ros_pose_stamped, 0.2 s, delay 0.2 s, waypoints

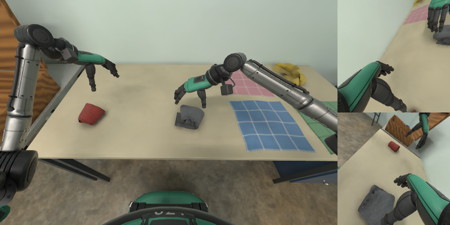R 487 -90 889, 0 0 -100, 23 97 0, 96, tips 15 -11 123, 21 105 124, 4 105 125, -13 106 122, -28 104 103. L 548 260 959, 0 0 -100, -81 58 0, 96, tips 15 9 124, 21 -102 125, 4 -102 125, -13 -103 122, -27 -101 104. Base. Head 0 45. Camera 136 0 1284, 61 0 -79, 0 -100 0
right_pose: {position: {x: 0.4875, y: -0.0901, z: 0.8893}, orientation: {x: -0.118, y: -0.993, z: -0.002, w: 0.003}}
right_gripper: {position: 0.0960}
right_thumb: {thumb_x: 0.0146, thumb_y: -0.0112, thumb_z: 0.1231}
right_index: {index_x: 0.0210, index_y: 0.1047, index_z: 0.1243}
right_middle: {middle_x: 0.0038, middle_y: 0.1051, middle_z: 0.1255}
right_ring: {ring_x: -0.0127, ring_y: 0.1059, ring_z: 0.1221}
right_little: {little_x: -0.0278, little_y: 0.1037, little_z: 0.1026}
left_pose: {position: {x: 0.5475, y: 0.2604, z: 0.9590}, orientation: {x: 0.456, y: -0.890, z: -0.001, w: 0.002}}
left_gripper: {position: 0.0956}
left_thumb: {thumb_x: 0.0153, thumb_y: 0.0085, thumb_z: 0.1241}
left_index: {index_x: 0.0211, index_y: -0.1025, index_z: 0.1253}
left_middle: {middle_x: 0.0039, middle_y: -0.1018, middle_z: 0.1255}
left_ring: {ring_x: -0.0125, ring_y: -0.1027, ring_z: 0.1217}
left_little: {little_x: -0.0275, little_y: -0.1005, little_z: 0.1044}
base: {forward: 0.0000, left: 0.0000, turn_left: 0.000}
head: {pan: 0.001, tilt: 0.786}

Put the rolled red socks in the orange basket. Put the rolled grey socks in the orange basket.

right_pose: {position: {x: 0.4875, y: -0.0941, z: 0.8833}, orientation: {x: -0.120, y: -0.993, z: -0.002, w: 0.003}}
right_thumb: {thumb_x: 0.0147, thumb_y: -0.0113, thumb_z: 0.1231}
right_index: {index_x: 0.0209, index_y: 0.1049, index_z: 0.1242}
right_middle: {middle_x: 0.0039, middle_y: 0.1050, middle_z: 0.1253}
right_ring: {ring_x: -0.0126, ring_y: 0.1061, ring_z: 0.1220}
right_little: {little_x: -0.0277, little_y: 0.1038, little_z: 0.1022}
left_pose: {position: {x: 0.5275, y: 0.2904, z: 0.9390}, orientation: {x: 0.329, y: -0.944, z: -0.001, w: 0.000}}
left_thumb: {thumb_x: 0.0153, thumb_y: 0.0087, thumb_z: 0.1245}
left_index: {index_x: 0.0211, index_y: -0.1024, index_z: 0.1253}
left_middle: {middle_x: 0.0039, middle_y: -0.1020, middle_z: 0.1255}
left_ring: {ring_x: -0.0125, ring_y: -0.1029, ring_z: 0.1217}
left_little: {little_x: -0.0275, little_y: -0.1009, little_z: 0.1044}
base: {forward: 0.0000, left: -0.0005, turn_left: 0.000}
